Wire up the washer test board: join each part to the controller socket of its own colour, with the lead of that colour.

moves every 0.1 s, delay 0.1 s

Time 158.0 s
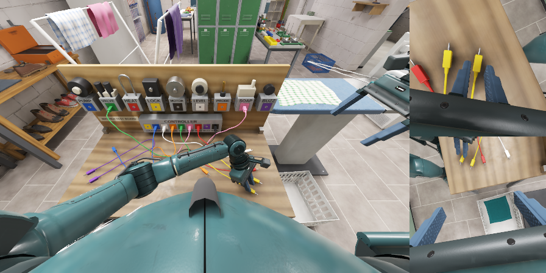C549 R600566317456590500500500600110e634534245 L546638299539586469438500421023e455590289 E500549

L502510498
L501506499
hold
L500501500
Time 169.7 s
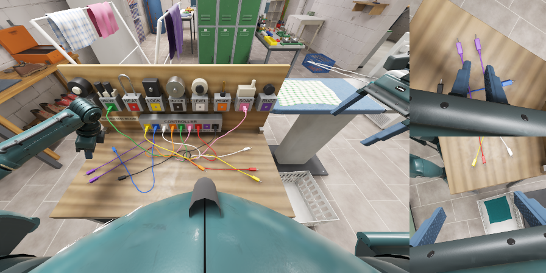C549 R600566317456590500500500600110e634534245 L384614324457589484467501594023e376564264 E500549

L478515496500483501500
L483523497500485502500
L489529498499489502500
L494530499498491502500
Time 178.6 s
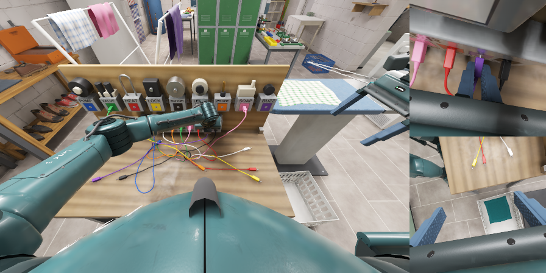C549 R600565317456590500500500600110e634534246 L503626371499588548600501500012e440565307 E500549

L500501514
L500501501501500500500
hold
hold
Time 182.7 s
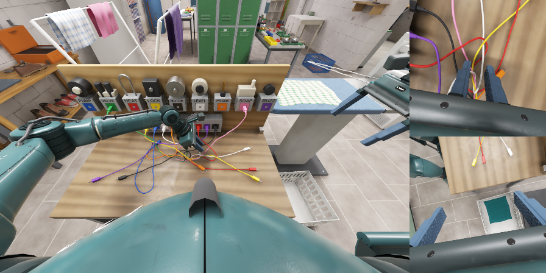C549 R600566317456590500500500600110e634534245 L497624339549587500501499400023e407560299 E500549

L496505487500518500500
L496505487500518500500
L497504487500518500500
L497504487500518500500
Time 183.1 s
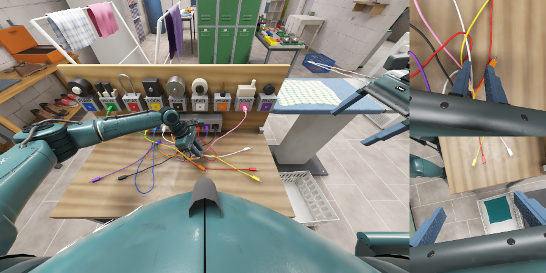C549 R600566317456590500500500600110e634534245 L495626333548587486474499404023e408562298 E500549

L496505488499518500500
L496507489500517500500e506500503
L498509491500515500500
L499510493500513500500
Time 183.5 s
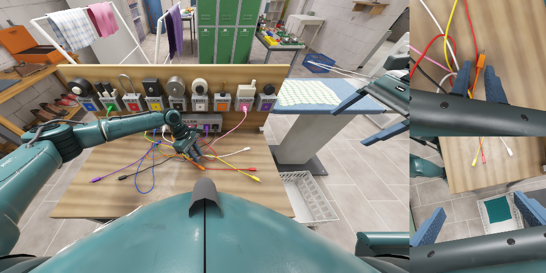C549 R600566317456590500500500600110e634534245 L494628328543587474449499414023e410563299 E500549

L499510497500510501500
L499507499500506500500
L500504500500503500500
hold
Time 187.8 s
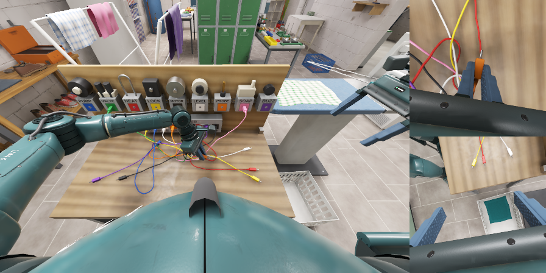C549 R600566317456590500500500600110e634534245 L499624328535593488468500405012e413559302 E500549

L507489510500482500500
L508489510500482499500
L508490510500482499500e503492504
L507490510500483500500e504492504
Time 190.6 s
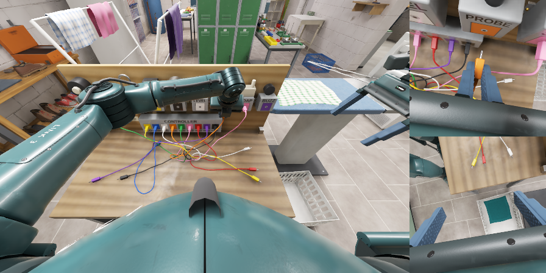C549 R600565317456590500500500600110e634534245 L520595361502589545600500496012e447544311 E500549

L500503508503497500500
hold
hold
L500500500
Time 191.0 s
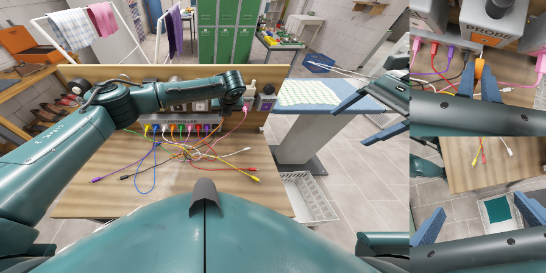C549 R600566317456590500500500600110e634534245 L520596364500588548600501499012e449545311 E500549

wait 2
L501500502499499499500
L502499505
L501499506
L500500505
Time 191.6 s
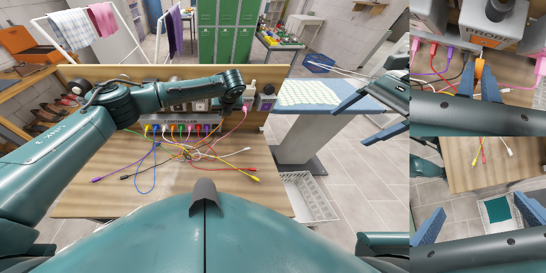C549 R600566317456590500500500600110e634534245 L520596365500588547600500500012e450545311 E500549

L500500505
L500500506
L500500506
L500500505
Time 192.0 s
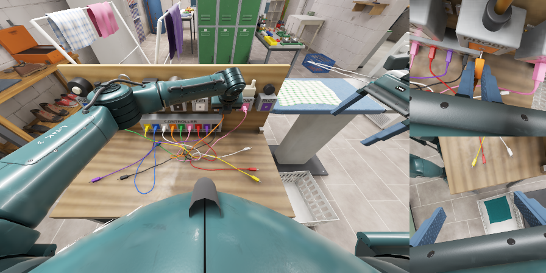C549 R600566317456590500500500600110e634534245 L520596368500588547600500500012e451545311 E500549

L500500506
L501500507
L501500508
L501500508
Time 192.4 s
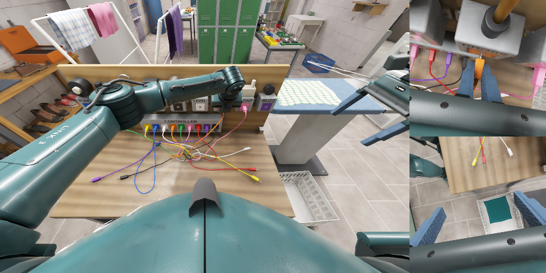C549 R600565317456590500500500600110e634534245 L520596370500588547600500501012e452545311 E500549

L501500509
L500500511
L500500513
L500500514
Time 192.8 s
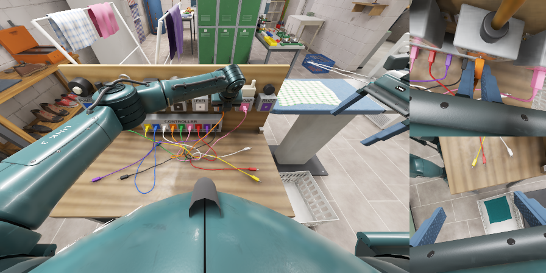C549 R600565317456590500500500600110e634534246 L520596371499589546600500501012e454545311 E500549

L501500515
L501502502500500500500
L501501502502500499500
hold
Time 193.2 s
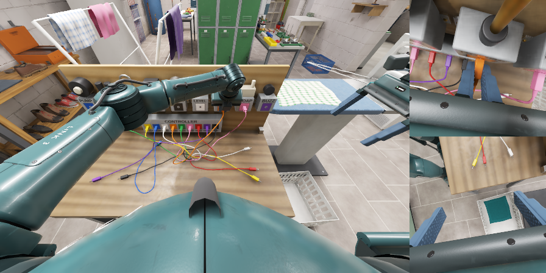C549 R600565317456590500500500600110e634534246 L520596372499589545600501501012e455545311 E500549

hold
hold
hold
L501500501501501500500
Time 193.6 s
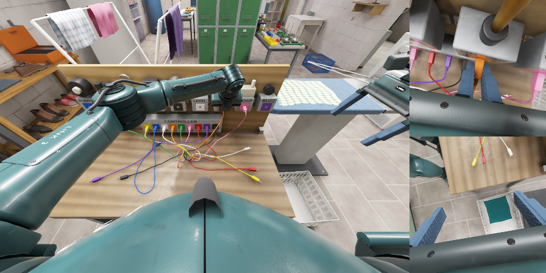C549 R600565317456590500500500600110e634534245 L520596371500589546600500501012e454545311 E500549

L501500499
L501500498
hold
hold
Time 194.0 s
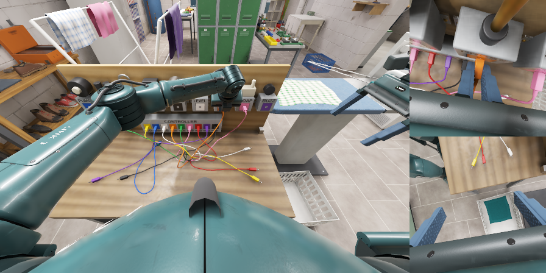C549 R600566317456590500500500600110e634534245 L520596371500588547600500500012e453545310 E500549

L501500499500500500511
hold
L500497496
L499495493500499500500
L498491488501497499500
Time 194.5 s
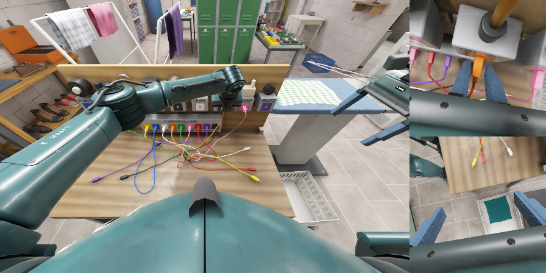C549 R600566317456590500500500600110e634534245 L520595370500588548600500500023e453545311 E500549

L496488484501496500500
L489487481500493500500
L481489479500489500500
L472494479500486500500e478497501
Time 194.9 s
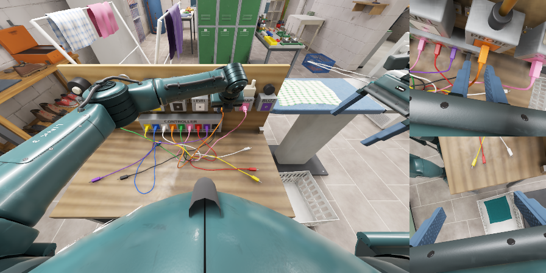C549 R600566317456590500500500600110e634534245 L518590364497588548600500507023e448543311 E500549

L465498481500484500500e477498501
L461503481499482500500e474503499
L460506481499481500500e475505498
L461509482500481500500
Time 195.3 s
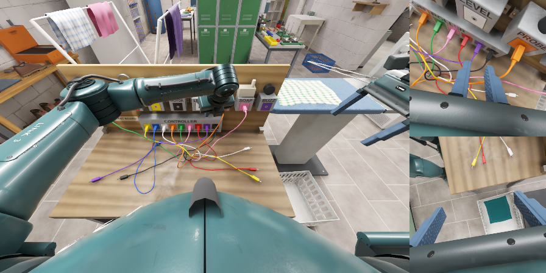C549 R600565317456590500500500600110e634534245 L504589355486587546595499530023e438543311 E500549

L461513482499482501500
L462515483499482500500e477508495
L462515483499482500500e475498495
L462516482499482500500e475490495
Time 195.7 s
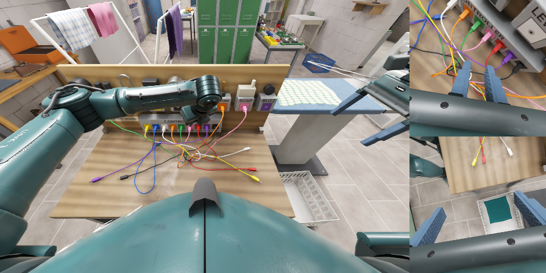C549 R600566317456590500500500600110e634534245 L487594347474588541583499555023e427547309 E500549

L462515482500481500500e477486495
L463515483500481500500e478490494
L463515483499482500500e478499492
L463516482499482500500
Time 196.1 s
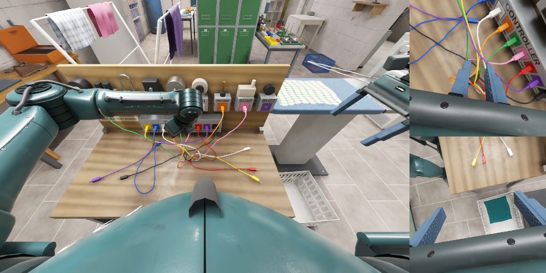C549 R600566317456590500500500600110e634534245 L470601340464588532565499576023e416542307 E500549

L462516482499482500500
L462515483499482500500
L463515483500482500500
L464515483500482500500
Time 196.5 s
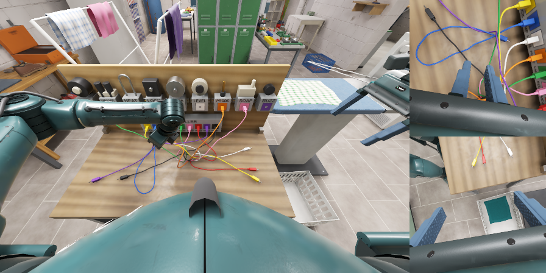C549 R600565317456590500500500600110e634534245 L453607332457588520541500591023e405546301 E500549

L463515483500482500500e475504482
L462516483500482500500e476503481
L463516483500482500500e476505479
L464516483499482499500e477504478
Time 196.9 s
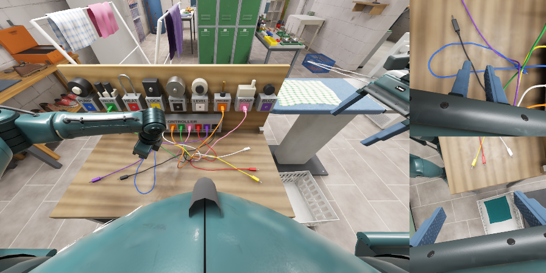C549 R600566317456590500500500600110e634534245 L437614324453588508515499599023e394549293 E500549

L464516483500482500500
L468518485500483500500
L473521487499484501500
L481522492499486501500
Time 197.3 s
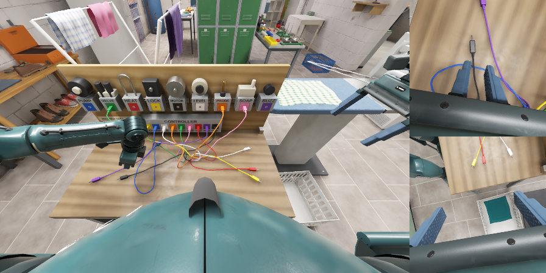C549 R600566317456590500500500600110e634534245 L421622317453588494488500599023e385551284 E500549

L489522495500489502500
L495517498500492502500
L499511500500496501500
L501505500
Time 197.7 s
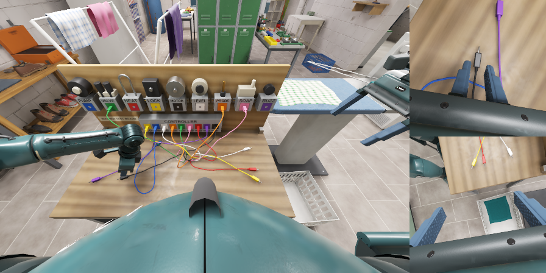C549 R600566317456590500500500600110e634534245 L415631314452587485470500596023e384555282 E500549

L500502500500500500500
hold
hold
L499504500
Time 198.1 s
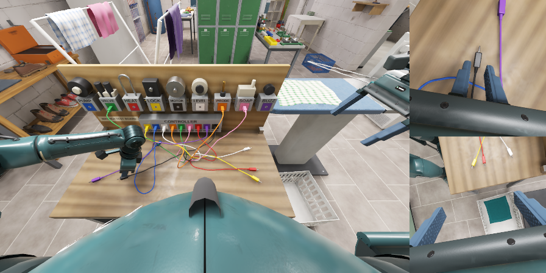C549 R600566317456590500500500600110e634534245 L415632314452587485469500595023e384555282 E500549

L496508499
L494513498
L492517498
L493517499
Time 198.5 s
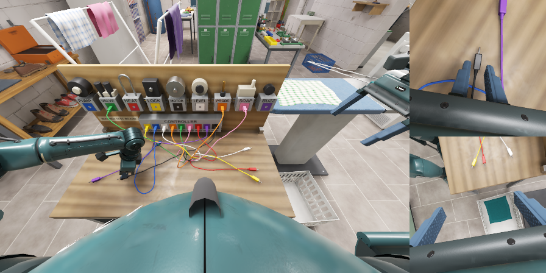C549 R600566317456590500500500600110e634534245 L414636314452587485469500595023e384557281 E500549

L496514499
L498510499
L499506499
L499503500500499500500
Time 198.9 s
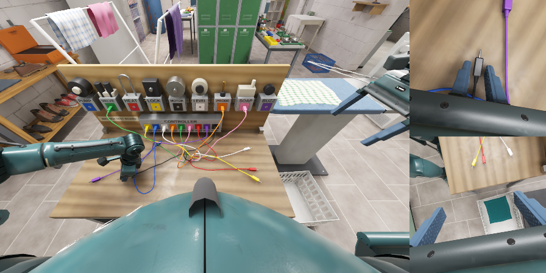C549 R600566317456590500500500600110e634534245 L412642313452587485470500595023e385559281 E500549

hold
L499501501500500500477
hold
L499501501
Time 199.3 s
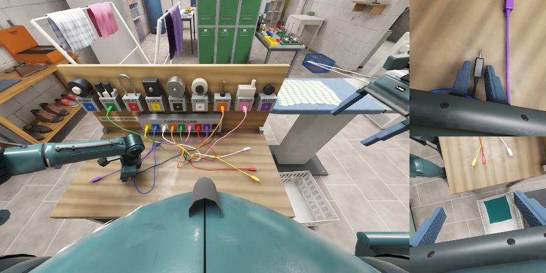C549 R600566317456590500500500600110e634534245 L411642313453587484469501595020e385559281 E500549

hold
hold
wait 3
L499497501
L499491501501501500500
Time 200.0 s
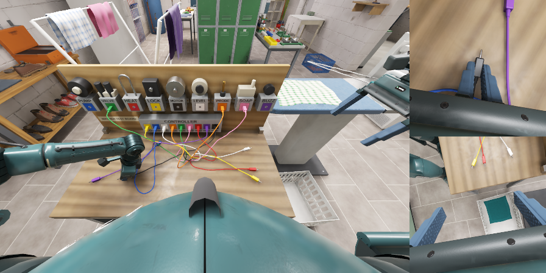C549 R600566317456590500500500600110e634534245 L411642313453587484469501595012e385559281 E500549

L500482500
L501474500500502500500
L501470501499504500500
L503468502500506500500
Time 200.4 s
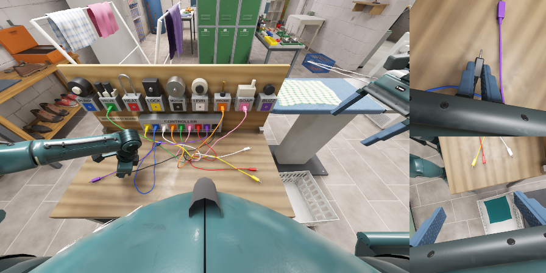C549 R600565317456590500500500600110e634534245 L411633314452587486472500596012e383556279 E500549

L507471505500508500500
L512476508500511500500
L517481512500515501500
L519484514500517501500e509493514
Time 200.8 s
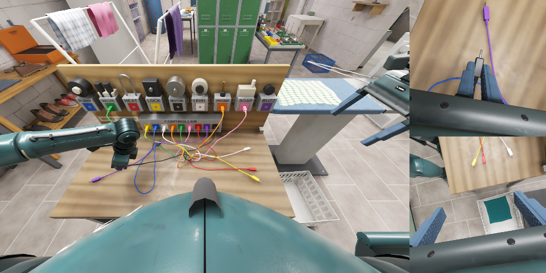C549 R600565317456590500500500600110e634534245 L415622316451587493486500599012e382552280 E500549

L520486516500518500500e510493514
L520487516500518500500e510494513
L521488516500519500500
L521489515500518500500
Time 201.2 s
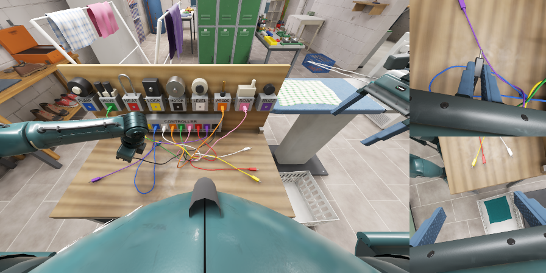C549 R600565317456590500500500600110e634534245 L424615323450587507514500599012e386549285 E500549

L522488516500518500500
L522489516500518500500
L521489516500518500500
L521489516500518500500
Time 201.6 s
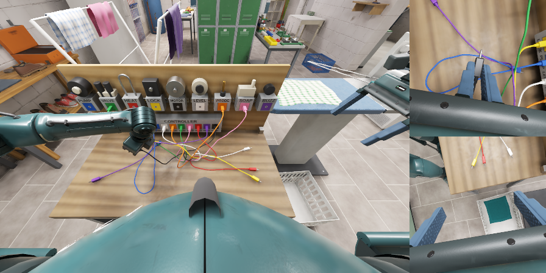C549 R600565317456590500500500600110e634534245 L434610330454587520541500591012e390547290 E500549

L522489516500518500500e508490509
L522489516500518500500
L521489516500518500500
L521489516501518500500
